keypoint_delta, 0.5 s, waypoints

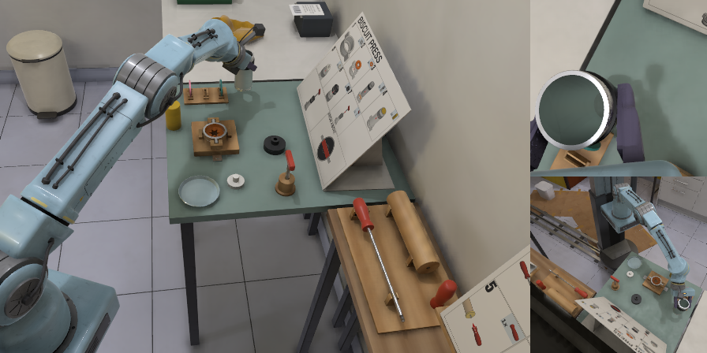R 24 762 1112, 51 69 51, 71 -1 -70, 55. Base. Camera 1690, 6 74 67, 100 -8 0

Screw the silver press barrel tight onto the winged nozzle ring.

R443474416560500458509501447 B499500500
